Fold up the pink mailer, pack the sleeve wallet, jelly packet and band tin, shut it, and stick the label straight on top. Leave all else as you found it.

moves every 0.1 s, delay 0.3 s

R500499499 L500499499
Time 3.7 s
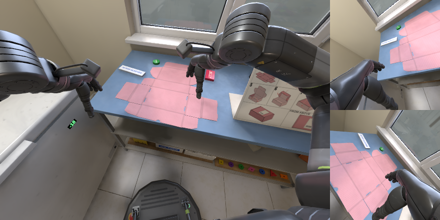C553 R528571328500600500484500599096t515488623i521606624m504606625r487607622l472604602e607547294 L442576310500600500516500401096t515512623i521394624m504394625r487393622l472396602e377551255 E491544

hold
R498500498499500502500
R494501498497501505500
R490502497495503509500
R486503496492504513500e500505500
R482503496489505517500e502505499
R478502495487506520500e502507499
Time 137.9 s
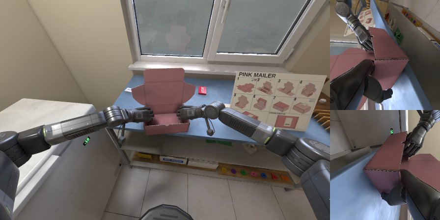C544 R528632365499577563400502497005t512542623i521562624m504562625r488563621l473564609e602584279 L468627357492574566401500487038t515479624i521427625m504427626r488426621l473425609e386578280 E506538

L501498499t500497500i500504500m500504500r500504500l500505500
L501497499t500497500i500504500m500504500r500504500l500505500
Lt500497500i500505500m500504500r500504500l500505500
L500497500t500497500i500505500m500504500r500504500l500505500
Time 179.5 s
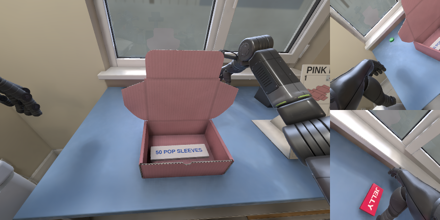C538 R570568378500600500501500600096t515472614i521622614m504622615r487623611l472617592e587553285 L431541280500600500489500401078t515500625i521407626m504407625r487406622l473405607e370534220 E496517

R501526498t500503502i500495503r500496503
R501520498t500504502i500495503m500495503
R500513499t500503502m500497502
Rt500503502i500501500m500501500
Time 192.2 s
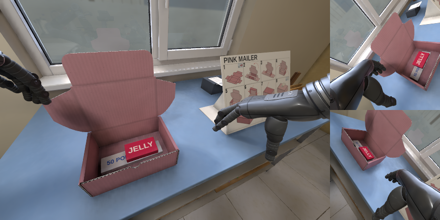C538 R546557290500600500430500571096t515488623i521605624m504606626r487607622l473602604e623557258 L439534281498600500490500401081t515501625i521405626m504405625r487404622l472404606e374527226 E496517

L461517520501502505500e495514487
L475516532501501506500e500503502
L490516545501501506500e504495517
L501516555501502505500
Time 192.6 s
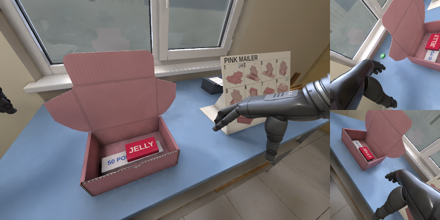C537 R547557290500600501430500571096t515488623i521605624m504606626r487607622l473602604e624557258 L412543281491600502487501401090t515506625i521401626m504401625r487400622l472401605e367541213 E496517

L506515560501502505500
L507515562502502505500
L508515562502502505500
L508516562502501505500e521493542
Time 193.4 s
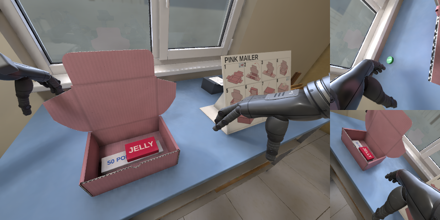C538 R547557289500600501430500571096t515488623i521605624m504606626r487607622l473602604e624557258 L406557324477597504482499402090t515506625i521401626m504401625r487400622l472401605e375537236 E496517

L509515562503502505500
L508514558502502505500e548503543
L507509538
hold
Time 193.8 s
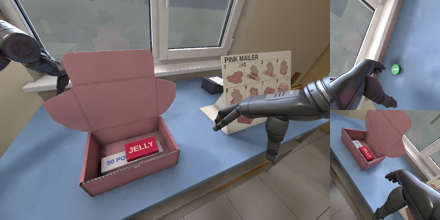C538 R547557289500600501430500571096t515488623i521605624m504606626r487607622l473602604e624557258 L408563350471596505479499402090t515506625i521401626m504401625r487400622l472401605e388536254 E496517

L502497500502500500500
hold
hold
L501500500
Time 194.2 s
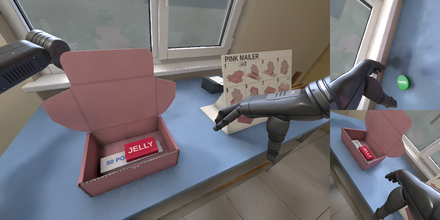C538 R546557289500600500430500571096t515488623i521605624m504606626r487607622l473602604e623557257 L410568366467594506478499403090t515506625i521401626m504401625r487400622l472401605e401537265 E496517

hold
L501500500
hold
L500499500
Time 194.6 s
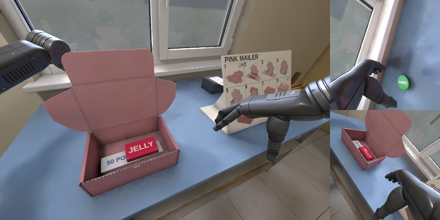C538 R547557289500600501430500571096t515488623i521605624m504606626r487607622l473602604e623557257 L410567366467594508478500403090t515506625i521401626m504401625r487400622l472401605e400537265 E496517

hold
hold
hold
L500517499r500503500l500502501
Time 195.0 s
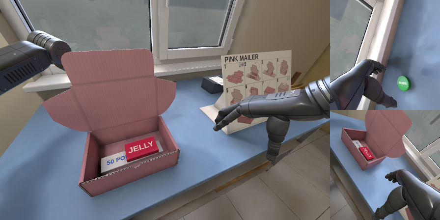C538 R547557289500600501430500571096t515488623i521605624m504606626r487607622l473602604e623557257 L410568367467594508478500402090t515506625i521401626m504401625r487400622l472401605e401537265 E496517

L499535499t500495501i500502500m500501500r500505500l500504502
L498540499t500498500i500501500m500502500r500501500l500501501
L499531499t500496500i500504500m500505500r500504500l500504502
L500525499m500505500r500504500
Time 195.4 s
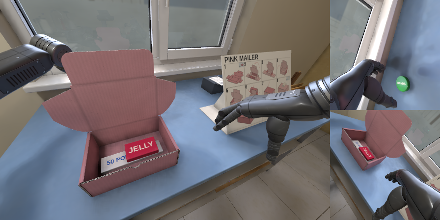C538 R546557289500600501430500571096t515488623i521605624m504606626r487607622l473602604e623557258 L410572367467594508478500402089t515505625i521401626m504401625r487402622l472402606e400538265 E496517

L500521498t500497500i500503500m500505500e499508500
L500513499t500497500i500503500
Lt500499500i500499500m500501500
Lt500494500i500503500m500502500
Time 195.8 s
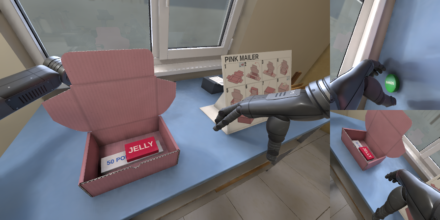C538 R547557289500600501430500571096t515488623i521605624m504606626r487607622l473602604e623557257 L410586367467594508478500402080t515501625i521405626m504406625r487407622l472406608e398545265 E496517

Lt500498500m500503500r500503500l500503501
Lt500498500m500505500r500504500l500505501
Lt500498500i500503500m500505500r500504500
Li500503500m500505500r500505500l500506500
Li500503500m500505500r500505500l500506500
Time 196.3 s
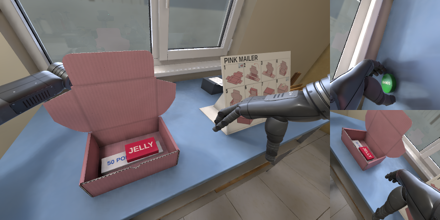C538 R547557289500600501430500571096t515488623i521605624m504606626r487607622l473602604e624557257 L410589367467594508478500402072t515496625i521408626m504410625r487408622l472407608e397547265 E496517

Lt500498500i500503500m500505500r500505500l500506500
Li500503500m500505500r500505500l500506500
Lt500497500i500503500m500505500r500505500l500506500
Li500504500m500505500r500505500l500506500
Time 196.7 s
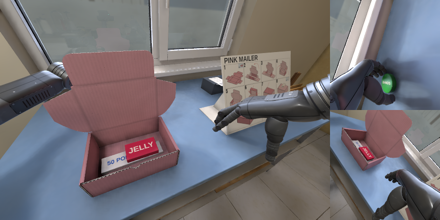C538 R547557289500600501430500571096t515488623i521605624m504606626r487607622l473602604e624557257 L410589367467594508478500402065t515494625i521412626m504416625r488415622l473416609e397547265 E496517

Lt500497500m500505500r500505500l500506500
Lt500497500i500504500m500505500r500505500l500506500
Lt500496500i500504500m500505500r500505500l500506500
Li500504500m500505500r500505500l500505500
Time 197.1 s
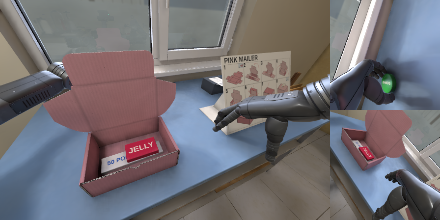C538 R547557289500600501430500571096t515488623i521605624m504606626r487607622l473602604e624557257 L410588367467594508478500402058t515492625i521416626m504422625r488421622l473423609e397547265 E496517

Lt500500499i500505500m500500499r500506500l500505500
Li500505500r500506500l500505500
Li500506500r500506500l500505500
Li500506499r500506500l500504500
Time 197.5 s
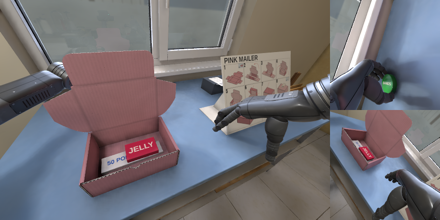C538 R547557289500600501430500571096t515488623i521605624m504606626r487607622l473602604e624557257 L410588367467594508478500402051t515489625i521421626m504427626r488427622l473431609e397547265 E496517

Lt500495500i500502499r500498500l500494500
Lt500488500i500503499m500501500
Lt501482499i500506499m500502500
L500496498t501483499i500509499m500503500
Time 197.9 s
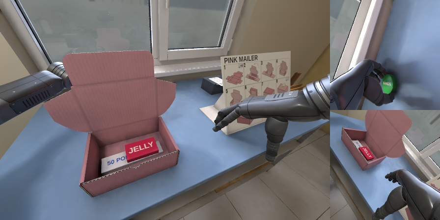C538 R547557289500600501430500571096t515488623i521605624m504606626r487607622l473602604e624557257 L410588367467594508478500402050t515491624i521426626m504426625r488435622l473437609e397547265 E496517

L500482498t501484498i500511498m500505499
L500465499i499512498m500506499r500501500l500501500
L500455499
L500458499
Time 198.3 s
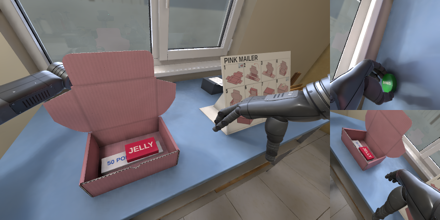C538 R547557289500600500430500571096t515488623i521605624m504606626r487607622l473602604e624557257 L410588367467594508478500402046t515486624i521424626m504426625r488431622l473430609e397547265 E496517

L500473499
hold
L500498499
hold
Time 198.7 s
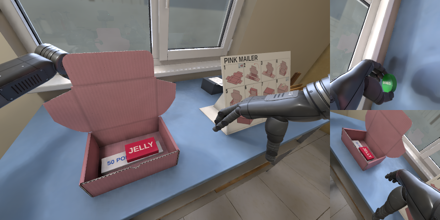C537 R546557289500600501430500571096t515488623i521605624m504606626r487607622l473602604e623557258 L410573367467594508478500402046t515486624i521425625m504427625r488432622l473430609e399541265 E496517

hold
hold
L499499498
L498498497
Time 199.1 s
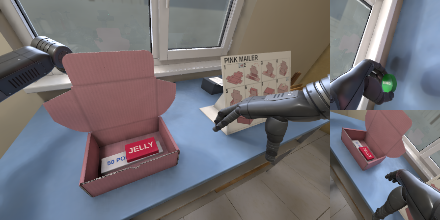C538 R547557289500600500430500571096t515488623i521605624m504606626r487607622l473602604e624557257 L410571367467594508478500403046t515487624i521425625m504427625r488432622l473431609e400540266 E496517

hold
hold
hold
L480489487500497500500e489494490
L460479474500495500500e476491479
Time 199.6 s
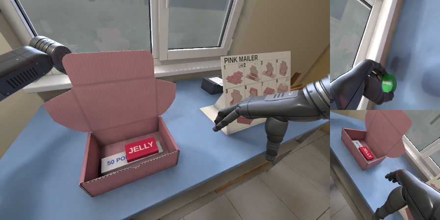C538 R547557289500600501430500571096t515488623i521605624m504606626r487607622l473602604e624557257 L409570367467594508478500402046t515487624i521425625m504427625r488432622l473431609e400539265 E496517

L452473465500493500500e471491473
L459477463500493500500e473495473
L473482460500493500500e474496472
L486487455500493500500e473499468
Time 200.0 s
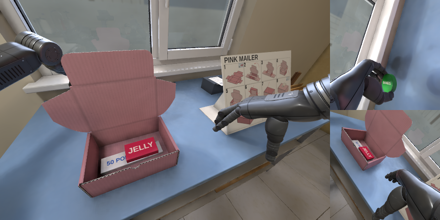C538 R546557289500600500430500571096t515488623i521605624m504606626r487607622l473602604e623557257 L401566362466594506481500402046t515487624i521425625m504427625r488432622l473431609e394537260 E496517

L503491448500494500500e474501466
L515496443499494500500e478502467
L522497440499493500500e481501468
L524498441499493499500e485502472
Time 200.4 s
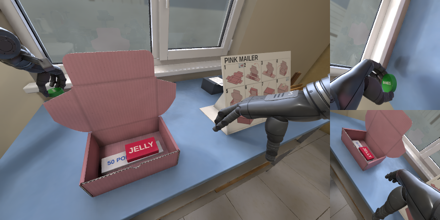C538 R547557289500600500430500571096t515488623i521605624m504606626r487607622l473602604e624557257 L390559345466594504491501400046t515487624i521425625m504427625r488432622l473431609e383536247 E496517

L524499441499493499500e488501475
L524500440499493500500
L525498439499493500500
L525499439499493500500
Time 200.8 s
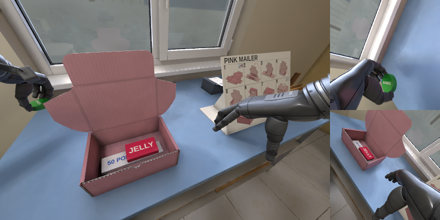C538 R547557289500600501430500571096t515488623i521605624m504606626r487607622l473602604e624557258 L397558322466594501500501400046t515487624i521425625m504427625r488432622l473431609e374537233 E496517

L525499440499493499500
L526499443499493500500
L530499452499493500500e504487502
L535499465499493500500e511479515
